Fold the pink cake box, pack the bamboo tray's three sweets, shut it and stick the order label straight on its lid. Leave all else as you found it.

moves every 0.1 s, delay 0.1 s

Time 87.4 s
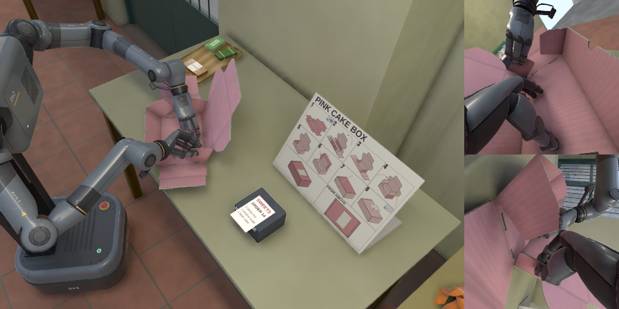C550 R466760466583555510487501599000t516536623i524550625m506551623r487548621e366746380 L454773506504600499463502593095t516509622i529398624m506397624r482397621e371720577

Lt503496501
Lm500500502
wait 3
Lt504496501
Lt503496502m500501502r500501500
L499509503t501489502i499507500m500507501r501506500
R502506500t506521492 L498489502t500485501i499513500m500512500r501512500
R501506500 L495477501501495502500t500488500i499512500m500512500r501512500
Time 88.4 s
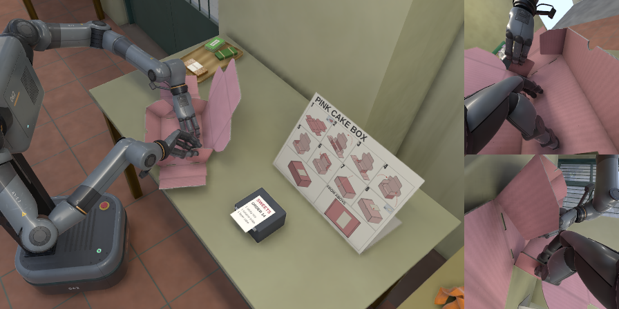C550 R466760466583555510487501599000t516536623i524550625m506551623r487548621e366746380 L453773506503600499463502593092t517506624i528400625m506395624r483399621e371720577

L490472499497489499500t500492499i499512500m500510500r501512500
L485478499495486498500t500495499i499506500m500511500r501511500
L484482499495485497500t500494500i500505500m500511500r500505500
L484484498494484497500i500504500m500505500r500504500
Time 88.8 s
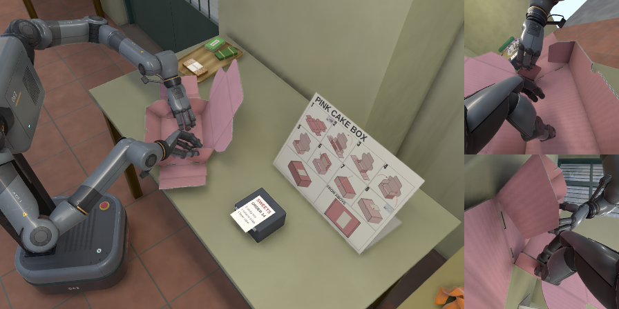C550 R466760466583555510487501599000t516536623i524550625m506551623r487548621e366746380 L449763506504600496451505587062t517492623i527415625m506412625r484415621e366718583

L484484498494484497500t500492500i500504500
L483487497495485496500t501479497i499511499m500504499
L480493496495485496500t500496500i500503500m500502500
L478499495496485496500t500507500i500497500m500501500
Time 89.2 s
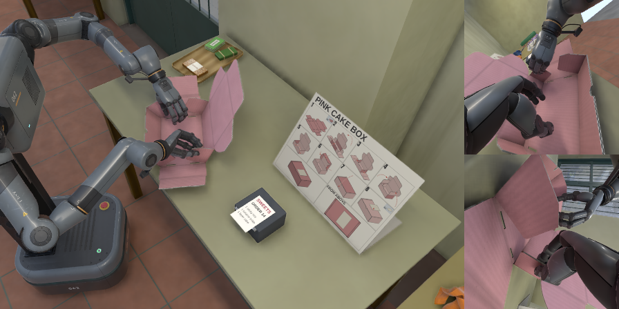C550 R466760466583556510487501599000t516536623i524550625m506551623r487548621e366746380 L443757505510599490434514574050t517485623i527420625m506417625r484419621e355719589

L477503492497485495500t499512501
L476505491498484494500i500497500
L476506491498484494500
L476507491498484494500
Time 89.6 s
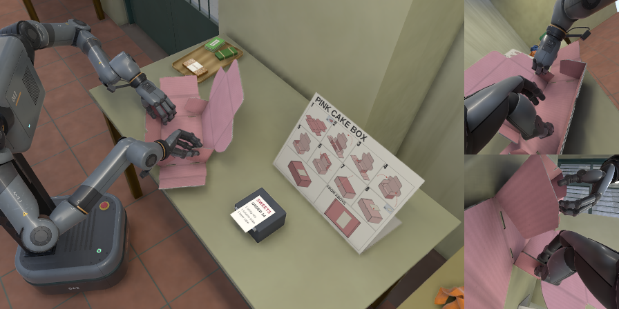C550 R466760466583556510487501599000t516536623i524550625m506551623r487548621e366746380 L433756503520597488420523556050t517486623i527419624m506419624r484419621e344728588

L477507492498484495500e475529484
L477506492498484495500e476527482
L478506491498485494500t501501500
L488512494499489498500
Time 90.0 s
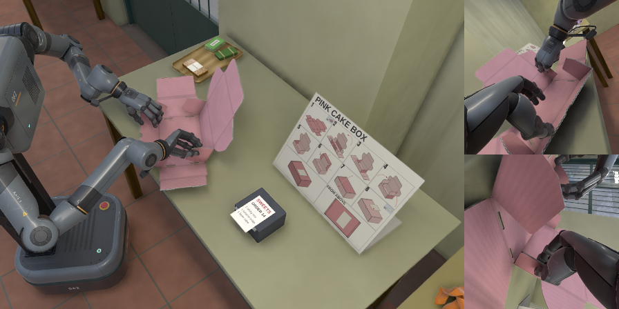C550 R466760466583555510487501599000t516536623i524550625m506551623r487548621e366746380 L423758499531595491411532533051t516487623i527419624m506419624r484419621e332741581

R500507499 L505520499501495504500
L516526502503499508500
L518527502502500508500
L517524502502500509500
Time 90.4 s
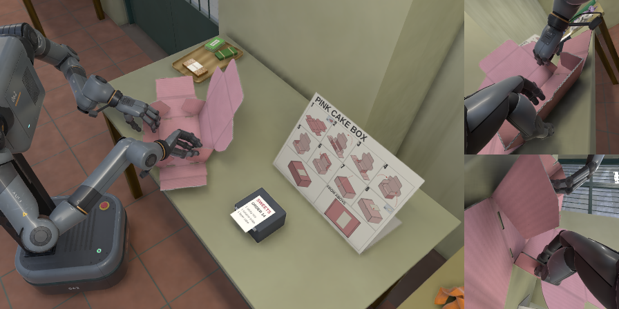C550 R466760466583555510487501599000t516536623i524550625m506551623r487548621e366746380 L421766498530595495407530521052t517487623i527419624m506419624r484419621e331747576

Rt507522491i499484493 L515520502503500510500
L514515502503500512500
L513517503504499515500
L513517503504499516500t499495501e528496494
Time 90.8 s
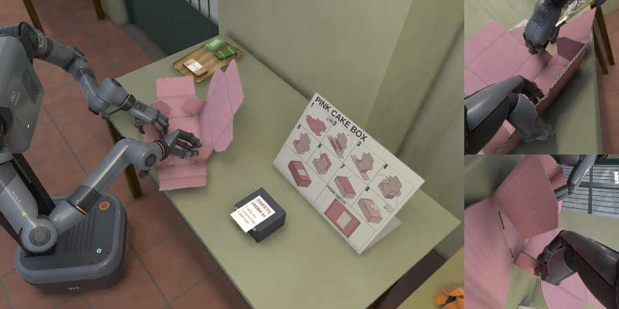C550 R466760466583555510487501599000t517536623i524550625m506551624r487548621e366746380 L426773498515599498404515522056t518491623i527419624m506419624r484419621e340747573

L513517504504500515500t498492501
L509517504504500512500t498493501
R502507501 L504517506t499496500i501494501m500496501
Li501491502m500494502
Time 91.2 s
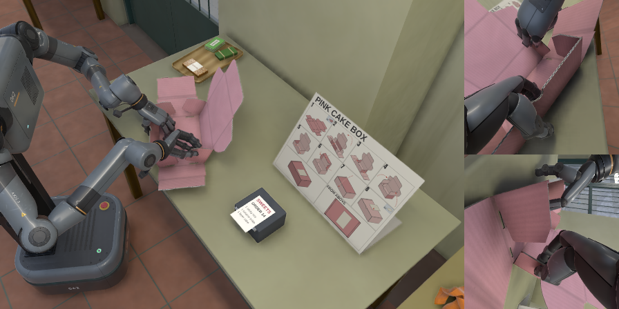C550 R465760465583555510487501599000t517536623i524550625m506551624r487548621e366746380 L430773498496600502403496522045t516486624i526426623m506423623r484419621e352745570

Li501489503m500493503
Lt500501500i501488503m500492503
L502515506t501502500i501486503m500491503
L502513506t501503500i501485502m500491502
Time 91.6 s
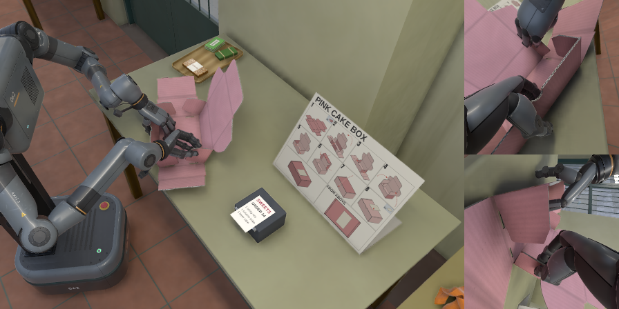C550 R465760465583555510487501599000t517536623i524550625m506551624r487548621e366746380 L430773498496600502403496523043t516484624i526426624m506423624r484419621e352745570

L502512506i502484501m500491502
Li502483500
Lm500494501
R502507500 L502513503502499504500i501487500
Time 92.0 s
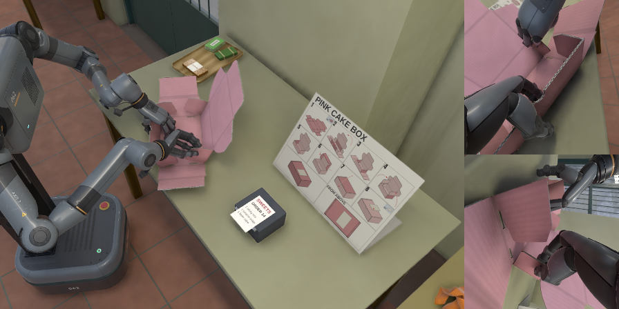C550 R466760466583555510487501599000t517536623i524550625m506551624r487548621e366746380 L430772498496600502403495522052t517487624i527420625m506418625r484419621e352745570

Li501491499
Lm500497500
Li500496499m500498500
L502512502503500509500i500497500
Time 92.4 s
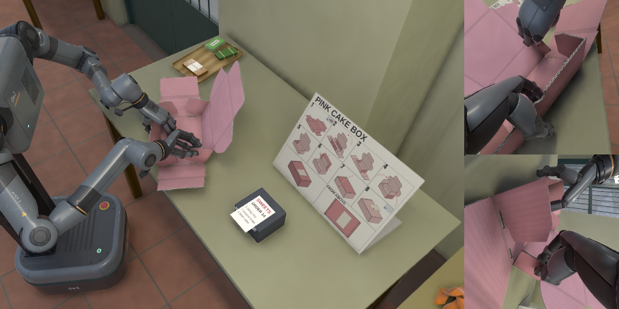C550 R466760466583555510487501599000t517536623i524550625m506551624r487548621e366746380 L430773499495600502403495522056t517487624i527413625m506416625r484419621e352745570

L503510502504500515500i500498500m500499501
R499508499 L504509501505500518500i500499501
R495509498500501502500 L504509501506500519500i500500501m500500501
R492510497500502502500 L503509501506500520500i500501501
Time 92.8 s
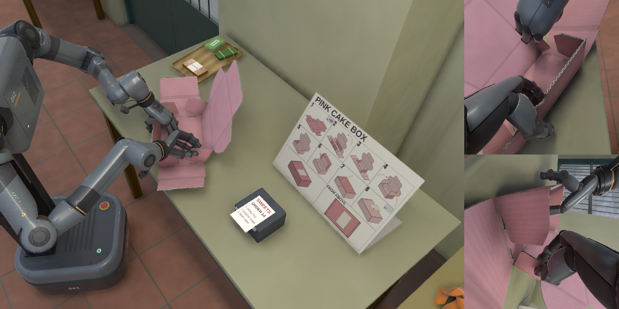C550 R465760465583555510488501599000t517536623i524550625m506551624r487548621e366746379 L432771498480598506405479522055t517487624i527415624m506417625r484419621e359743567

R491511497500502502500 L502510502506500520500
R491511498500502500500 L501511502506500520500i500501501m500501500
R491511499500501498500 L500511503506500519500m500502499
R493511500500500496500 L498511503505500515500
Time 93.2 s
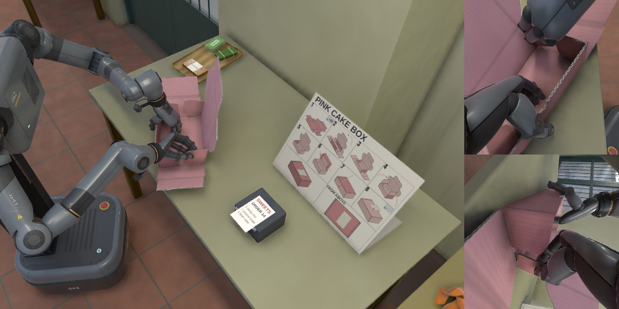C550 R461762464584554508490500600000t517536623i524550625m506551623r487548621e361748379 L434769498458590510412457520053t517488624i527418625m506417625r484419621e369739561

R496511500500500492500 Li500499500
R498510500501501490500
R499510500501501490500 Li501493500
R500509500501500493500 Li501492501
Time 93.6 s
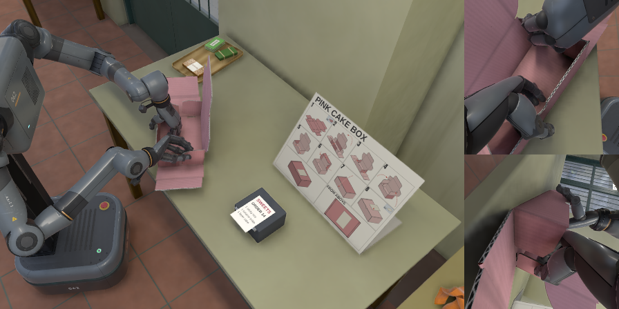C550 R459763464591541509490500600000t517536623i524550625m506551624r487548621e353752380 L433770498451586513416450519049t517488624i526424624m506421624r484419621e373738558

Lt500499499i501491500m500497501
Li501490501
L498510502501500503500i501489501m500496502
R501507499499500500500 Li501488501
R502508499499500499500 Lt500500501i501487501
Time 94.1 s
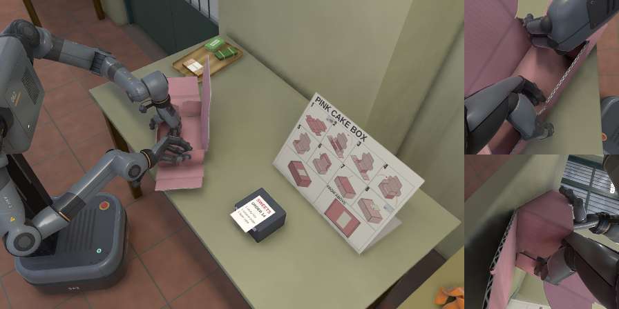C550 R459763464593537510490500599000t517536623i524550625m506551624r487548621e351753381 L433770498451586513416449519048t517487623i526424624m506421624r484419621e373738558

R502508499500500497500 Li501486501m500495502
Li501485500
R501509499t506521492 L499510502
Li502484500
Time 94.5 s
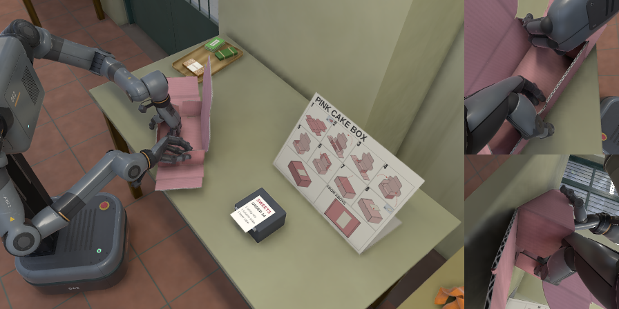C550 R459763464593535510490500599000t518536623i524550625m506551624r487548621e350753381 L433770498451586513416450519049t517487624i526423625m506420624r484419621e373738558

Lm500495502
Li502483500
L496500501501500497500t500506500i502476498m500488501r500495500
L491485500502501490500t500511499i503471496m500483500r499491500
L491477503499504487500t500509500i503474496
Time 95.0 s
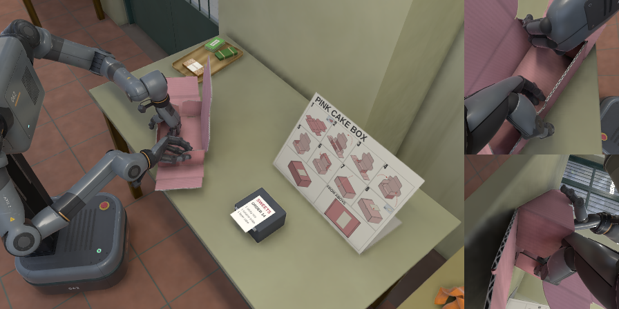C550 R459763464593535510490500599000t518536623i524550625m506551624r487548621e350753381 L432769498453587514415451519055t517488624i527417625m506416626r484418621e372738558

L494476507496509488500t500504500i500498500m500499499
L495480509494513490500i499512503m500505500
L496481510493514490500i499515503m500505500
R501509499 L496482511493514490500i499510501
